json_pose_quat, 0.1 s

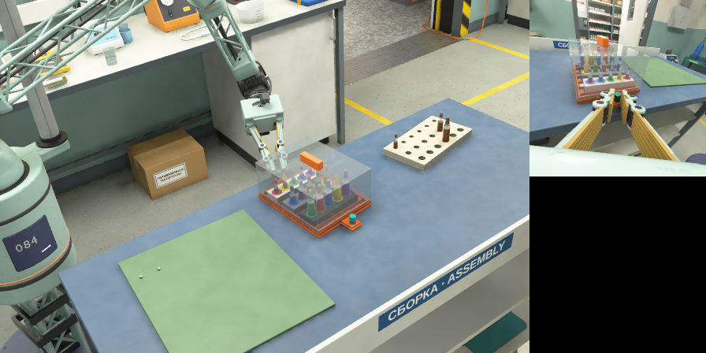R 501 587 36, 75 -56 -35, -60 -80 -1, 15. Base. Camera 1444 -395 930, -59 58 -56, 74 67 -9
{"arm": {"position": [0.501, 0.587, 0.036], "rotation": [0.179, 0.777, -0.263, 0.543], "gripper": 0.015}, "base": [0.000, 0.000, 0.000]}

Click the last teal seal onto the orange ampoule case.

{"arm": {"position": [0.501, 0.585, 0.035], "rotation": [0.177, 0.788, -0.264, 0.528], "gripper": 0.026}}
